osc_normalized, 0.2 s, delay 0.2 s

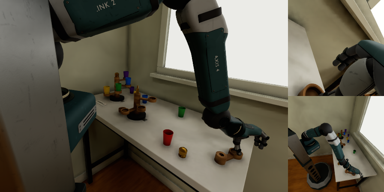R 174 -645 41, 6 -39 -92, 14 -91 39, 63, tips 15 8 124, 21 86 125, 4 86 125. Base. Camera -238 -230 367, 94 -3 -33, -1 -100 6

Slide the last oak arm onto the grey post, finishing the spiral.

[-0.088, 0.003, -0.002, 0.001, -0.002, -0.040, -0.31, 0.000, 0.000, 0.000, 0.000, 0.000, 0.000, 0.000, 0.000, 0.000, 0.000, 0.000, 0.000]
